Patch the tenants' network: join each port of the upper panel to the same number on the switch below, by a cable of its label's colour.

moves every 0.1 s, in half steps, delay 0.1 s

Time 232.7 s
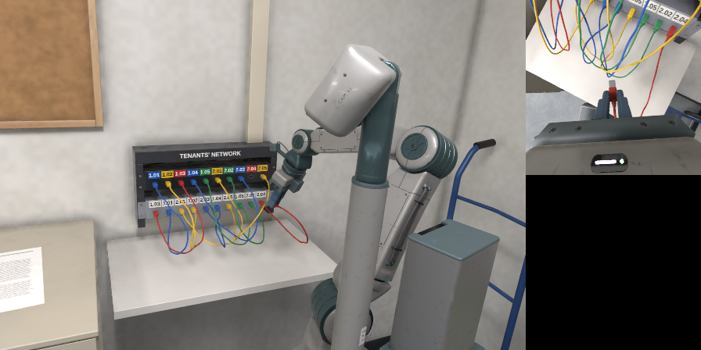C516 R517610543467591526562500578012e589544456

R474476599502534499500
R466476586502530499500e450502564
R463480589502532499500e483522588
R461488598501532502500e488534605
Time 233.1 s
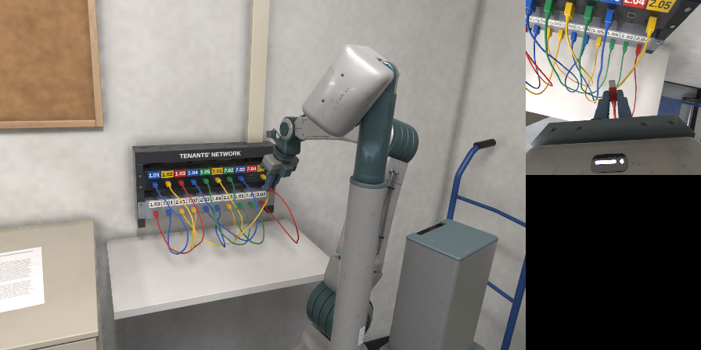C516 R512604563475591533579500561012e573541466

R459494597501532502500e472536599
R460504588502530499500e460534588
R467514576501526498500
R476518557502516499500
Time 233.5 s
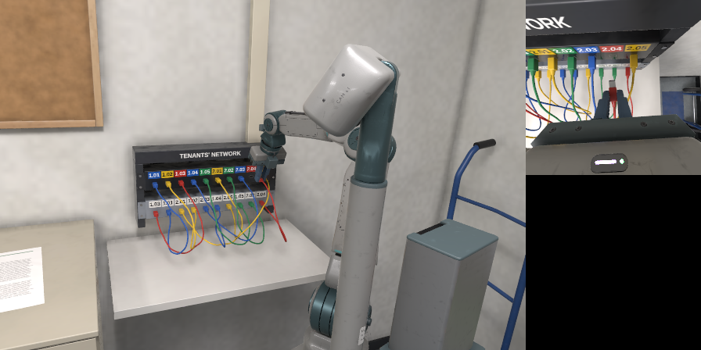C516 R505604582482591538591500542013e569549487

R485516533502508499500
R494508514
hold
hold
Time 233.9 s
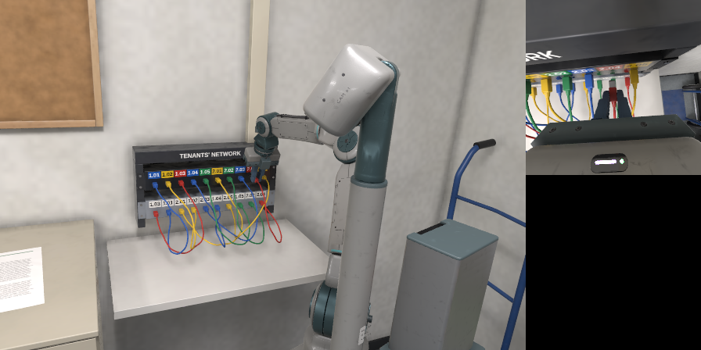C516 R502607588485591539593499536013e564552495

hold
hold
R495500512
R491502521499498502500
